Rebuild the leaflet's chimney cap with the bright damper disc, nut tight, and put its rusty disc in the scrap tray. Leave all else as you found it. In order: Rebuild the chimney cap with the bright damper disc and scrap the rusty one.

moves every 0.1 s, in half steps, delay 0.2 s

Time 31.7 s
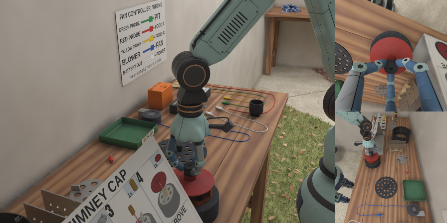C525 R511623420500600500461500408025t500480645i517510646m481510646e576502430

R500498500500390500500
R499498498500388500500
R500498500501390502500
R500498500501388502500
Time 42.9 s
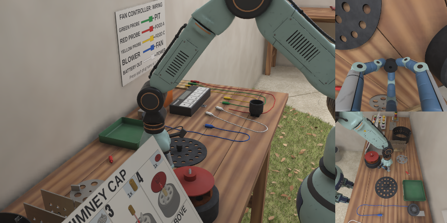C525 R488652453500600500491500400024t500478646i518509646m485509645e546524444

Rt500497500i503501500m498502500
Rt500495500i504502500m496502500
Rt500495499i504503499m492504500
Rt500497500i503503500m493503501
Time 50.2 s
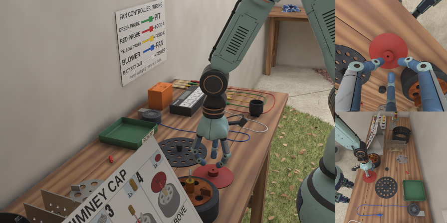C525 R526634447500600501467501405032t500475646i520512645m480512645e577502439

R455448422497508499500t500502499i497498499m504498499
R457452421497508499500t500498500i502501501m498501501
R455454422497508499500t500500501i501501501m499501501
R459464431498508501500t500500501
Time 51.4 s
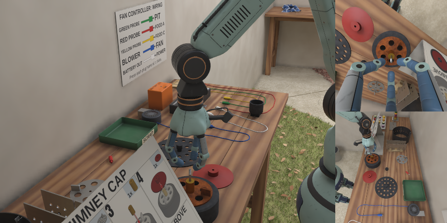C525 R511618420500600500458500409031t500477646i520512647m480512647e579500431

R500548500
R498562501
R500564500
R500554500
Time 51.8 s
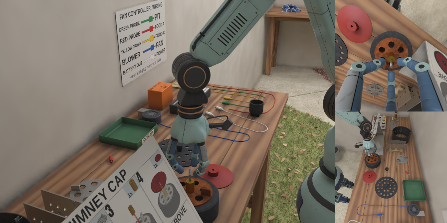C525 R511627420500600500459500409031t500477646i520512647m480512647e573503430

R500540500t500505500i495497500m505497500
R500522500
R500510500t500505500i495497500m505497500
Rt500505500i495497500m505497500
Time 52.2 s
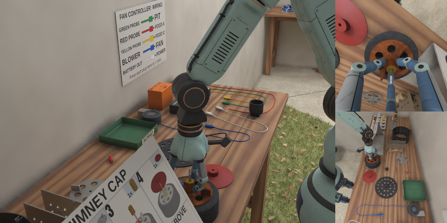C525 R511636420500600500458500409024t500480646i517510647m483510647e567506430

Rt500505500i495497500m505497500
Rt500501500i498499499m501499499
Rt500505497i492495495m508495495
Rt500511494i485491490m515491490
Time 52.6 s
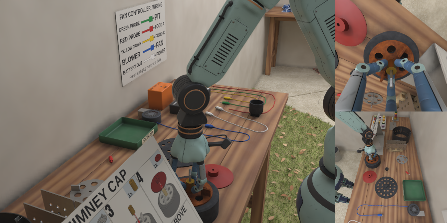C525 R511636420500600500459500409018t500483647i515509648m485509648e566506430

Rt500515492i480489488m520489488
R500496500i481490489
R500480500
R500460500
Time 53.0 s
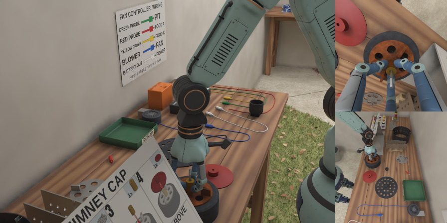C525 R511636420500600500459500409015t500484646i514508646m486507646e566506430

R502448499
R502444499
R500440500
R500440500
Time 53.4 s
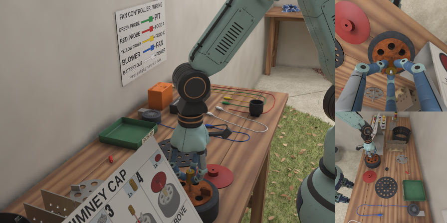C525 R511624420499600500459500409015t500484646i514508646m486507646e574502430

R498438501
R491442504
R465468516
R438500529
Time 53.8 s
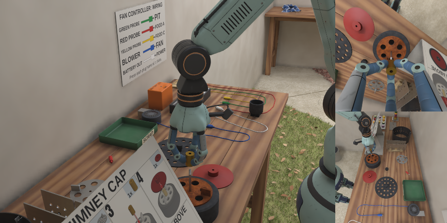C525 R510612420499600500459500409015t500484646i514508646m486507646e581499431

R427536534
R428558533
R433570530
R435574529i482489489m519491489
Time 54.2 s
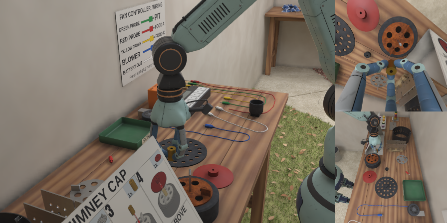C525 R496619427500600500459500409015t500484646i514508646m486507646e568505432

R438576529
R440578528
R444576528
R452572522
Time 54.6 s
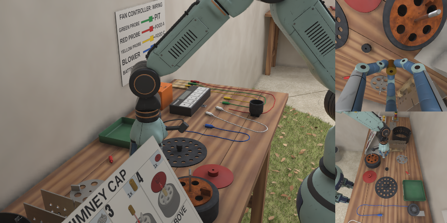C525 R483635433501600500459500409015t500484646i514507646m487508646e551517434

R471564514
R487552506
R497534499
R500522500t500511495i485492492m514493493
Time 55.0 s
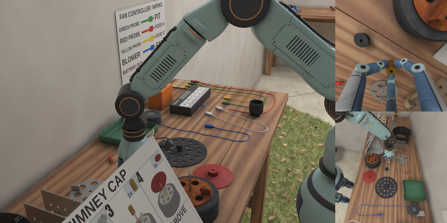C525 R476649436500600500459500409015t500484646i514507646m487508646e541528436

R500508500t500504499i495497498m505497498
R500498500t500499500i501500500m499500500
Rt500497500i503501500m497502500
Rt500495499i504502499m496503499
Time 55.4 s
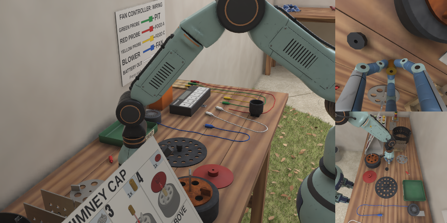C525 R476651436500600500459500409018t500483647i515508647m486508647e540529436

Rt500494500i505504500m494503500
Rt500496500i504503500m496502500
R500496500
R500476500
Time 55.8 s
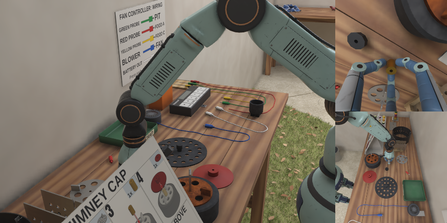C525 R476651436500600500459500409030t500477646i520511646m480511646e540529436

R503454498i499500500m501500500
R519432489i499500500m500500501
R538420482
R556420472
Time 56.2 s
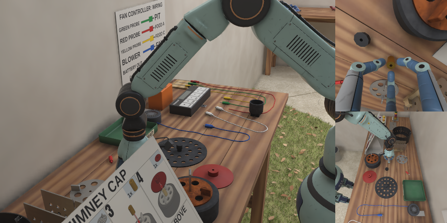C525 R477642435499600500458500409030t500477646i520511646m480511647e545523435

R567428467
R574434463m500500499
R574440463
R563454468
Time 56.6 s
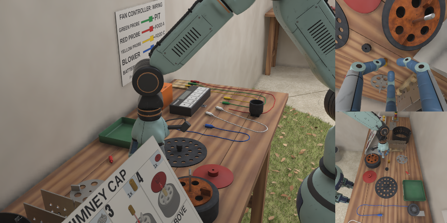C525 R491626428499600500458500409030t500477646i520511646m480511647e561510432

R548472478
R527486487
hold
hold
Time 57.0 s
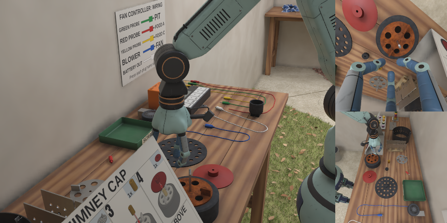C525 R501619423499600500458500409030t500477646i520511646m480511646e572503431

hold
R500526500
R500552500
R500566500
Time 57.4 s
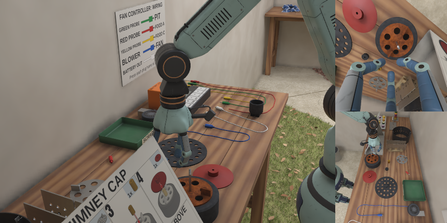C525 R502622423500600500459500409030t500477646i520511646m480511646e570504431

R498568501500502500500
R500558500
R500542500500500500500t500504500i496498500m504498500
R500524500
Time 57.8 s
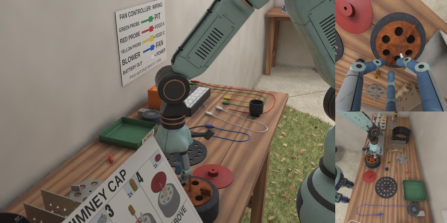C525 R501635423500600500458500409030t500477646i520511646m480511646e562509431

R500512500i496498500
Rt500504500i496497500m504498500
Ri496498500m504498500
Rt500504500i496498500m504498500
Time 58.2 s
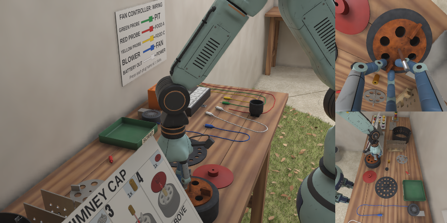C525 R501638423500600500458500409021t500481646i515509646m484509646e560510431

Rt500504500i496498500m504498500
Rt500504500i496497500m504498500
Rt500504500i496497500m504497500
Rt500499500i495497500m504497500
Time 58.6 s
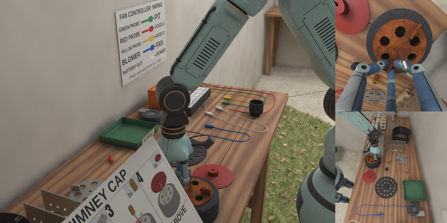C525 R501638423500600500458500409011t500486646i511507647m489507647e560510431

Ri495497500m500499500
Ri494496500
Rt500508497i490494494m510494494
Rt500524487i473483476m528483478
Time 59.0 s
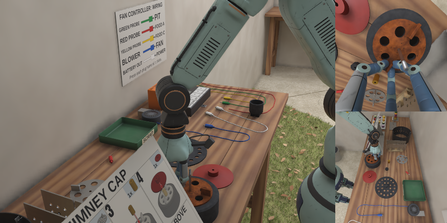C525 R502638423500600500458500409008t500485646i507505648m490506647e560510431

Rt500535475i463477455m539477458
Rt500537470i461476449m540476451
hold
R500488500m539477453
R500466500
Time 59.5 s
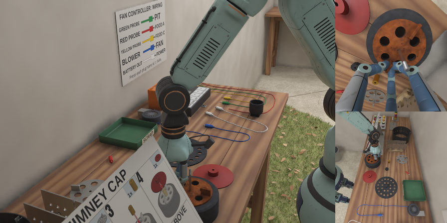C525 R501638423500600500458500409000t500489645i504504645m495504645e560510431

R500448500
R498440501
R498438501
R498436501
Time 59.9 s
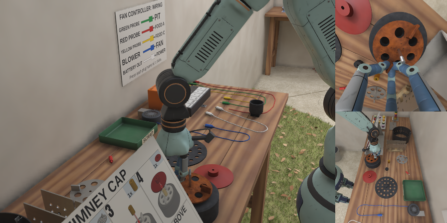C525 R502631423500600500458500409000t500489645i504504646m495504645e565507431

R498434501
R498436501500502500500
R496436505500510500500
R494438516499524498500
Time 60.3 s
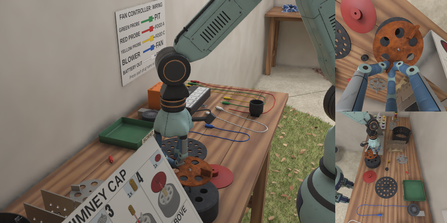C525 R501615423499600500457500410000t500489645i504504646m495504645e573503431

R491454533499534498500
R484478552500536500500
R481496561502536499500
R479506562501536497500
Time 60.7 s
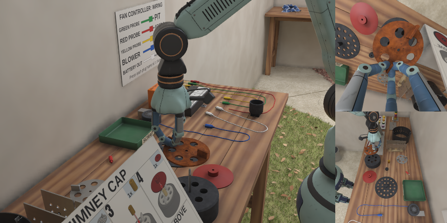C525 R500606428499600500441500419000t500489645i504504646m495504645e576501433

R479510562500536500500
R480514564500538500500
R482514563500536500500
R481516561500536500500
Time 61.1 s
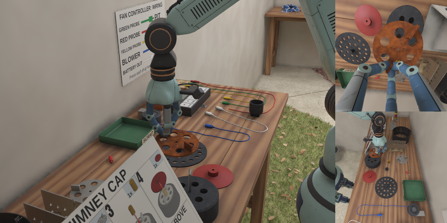C525 R495608442500600500421500438000t500489645i504504646m495504645e571504437

R479516562500536500500
R480518564500538500500
R480518564500538500500
R481518561500536500500
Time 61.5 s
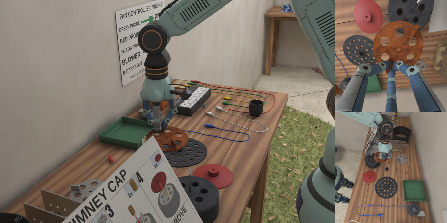C525 R490612456500600500407500462000t500489645i504504646m495504645e565508442

R481518558500536500500
R481518561500536500500
R481518561501536502500
R481518561501536502500
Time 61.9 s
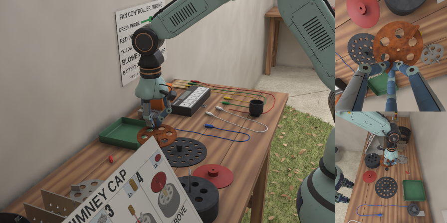C525 R486616469501600500401501489000t500489645i504504646m495504645e559513447

R481518561500536500500
R481518561500536500500
R479520562500536500500
R480520564501536502500
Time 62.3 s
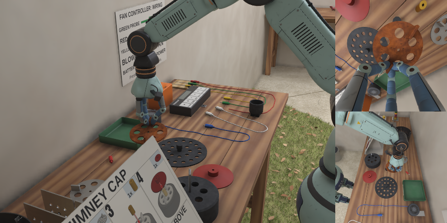C525 R481621484501600500402501520000t500489645i504504646m495504645e553520454

R482520563501538502500
R482518560500536500500
R481518561498536501500
R481520561499536503500
